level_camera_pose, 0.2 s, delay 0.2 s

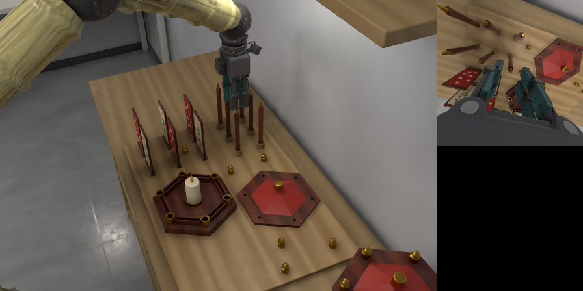R 9 759 1089, 0 100 -1, 37 -1 -93, 36. Base. Camera 974, -3 65 76, 100 5 0
R502690522500600499537499407036 B500500500

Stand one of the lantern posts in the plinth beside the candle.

R502696522500600499537499407026
